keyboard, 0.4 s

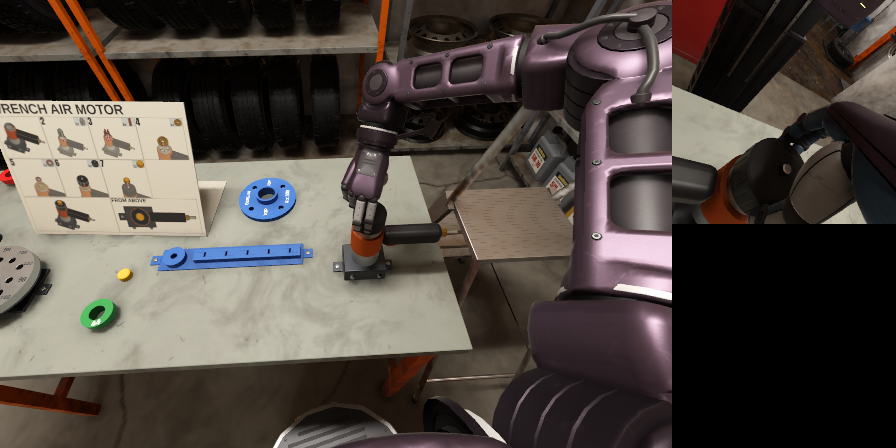R 57 397 332, 1 100 0, -35 0 -94, 52, tips 13 7 105, 20 72 106, 5 71 105, -8 34 48, -18 34 44. Base. Camera 583, 0 79 61, 100 0 0

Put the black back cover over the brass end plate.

> f9 x15
